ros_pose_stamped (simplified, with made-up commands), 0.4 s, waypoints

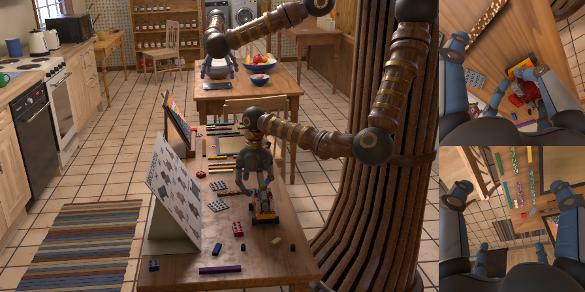R 259 -852 1074, 0 0 -100, 98 18 0, 195, tips 0 -110 179, 109 0 179, 0 109 179, -109 0 179. L 512 2 835, 0 0 -100, -98 19 0, 20, tips 0 20 178, 116 0 177, 0 -20 178, -120 0 176. Base. Camera 1150 1199 1598, -36 -85 -39, -91 41 -4
right_pose: {position: {x: 0.2593, y: -0.8522, z: 1.0742}, orientation: {x: 0.642, y: 0.767, z: -0.001, w: 0.000}}
right_gripper: {position: 0.1954}
right_thumb: {thumb_x: 0.0000, thumb_y: -0.1096, thumb_z: 0.1789}
right_index: {index_x: 0.1094, index_y: 0.0000, index_z: 0.1790}
right_middle: {middle_x: 0.0000, middle_y: 0.1095, middle_z: 0.1790}
right_ring: {ring_x: -0.1094, ring_y: 0.0000, ring_z: 0.1790}
left_pose: {position: {x: 0.5115, y: 0.0018, z: 0.8346}, orientation: {x: -0.636, y: 0.772, z: 0.000, w: 0.001}}
left_gripper: {position: 0.0204}
left_thumb: {thumb_x: 0.0000, thumb_y: 0.0197, thumb_z: 0.1781}
left_index: {index_x: 0.1163, index_y: 0.0000, index_z: 0.1767}
left_middle: {middle_x: -0.0002, middle_y: -0.0203, middle_z: 0.1782}
left_ring: {ring_x: -0.1198, ring_y: 0.0000, ring_z: 0.1759}
base: {forward: 0.0000, left: 0.0000, turn_left: 0.000}

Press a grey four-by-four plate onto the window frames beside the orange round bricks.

right_middle: {middle_x: 0.0000, middle_y: 0.1094, middle_z: 0.1790}
left_pose: {position: {x: 0.5120, y: 0.0018, z: 0.8846}, orientation: {x: -0.636, y: 0.772, z: 0.000, w: 0.001}}
left_gripper: {position: 0.0212}
left_thumb: {thumb_x: 0.0000, thumb_y: 0.0201, thumb_z: 0.1782}
left_index: {index_x: 0.1447, index_y: 0.0000, index_z: 0.1584}
left_middle: {middle_x: -0.0002, middle_y: -0.0210, middle_z: 0.1784}
left_ring: {ring_x: -0.1407, ring_y: 0.0000, ring_z: 0.1617}
base: {forward: -0.0001, left: -0.0001, turn_left: 0.000}
